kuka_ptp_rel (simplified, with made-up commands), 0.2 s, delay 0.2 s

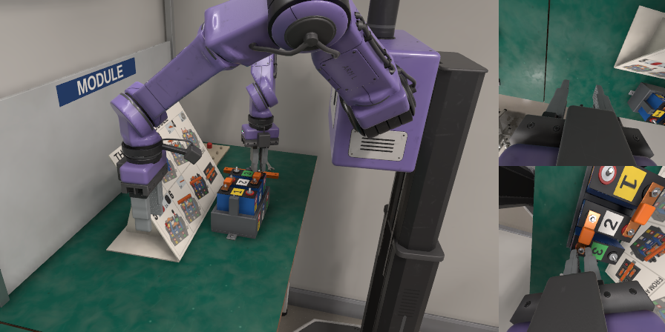R joints 131 11 40 133 -67 -43 -5, 311 -77 935, 1 0 -100, 92 39 1, 13. L joints 149 43 11 110 -39 -64 43, 466 337 1013, 0 0 -100, -3 -100 0, 46. Torso joints 820. Base. Camera 195 943 1435, 12 -89 -44, -99 -15 3

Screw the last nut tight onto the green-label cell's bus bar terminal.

R: PTP_REL {A1 -0.06, A2 -0.03, A3 0.20, A4 0.05, A5 0.05, A6 -0.26, A7 -0.28}
L: PTP_REL {A1 0.18, A2 0.11, A3 -0.13, A4 0.14, A5 -0.08, A6 0.02, A7 -0.01}
